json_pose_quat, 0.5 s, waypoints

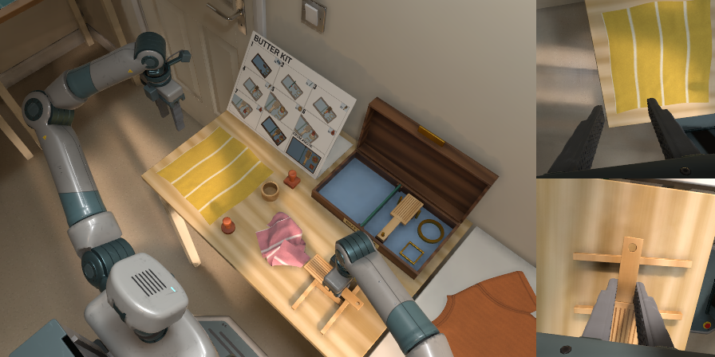R 461 -212 78, 0 0 -100, -100 2 0, 23. L 456 437 231, 0 0 -100, 0 -100 0, 60. Base. Camera 74 -357 1259, 36 38 -85, 70 -71 -2
{"right": {"position": [0.461, -0.212, 0.078], "rotation": [0.002, -0.699, 0.715, 0.001], "gripper": 0.023}, "left": {"position": [0.456, 0.437, 0.231], "rotation": [0.002, 1.000, 0.002, -0.001], "gripper": 0.060}, "base": [0.000, 0.000, 0.000]}

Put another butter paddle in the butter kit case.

{"right": {"position": [0.589, -0.199, 0.098], "rotation": [0.000, -0.407, 0.914, -0.002], "gripper": 0.001}, "left": {"position": [0.456, 0.438, 0.231], "rotation": [0.003, 1.000, 0.001, -0.002]}, "base": [0.000, 0.000, -0.001]}
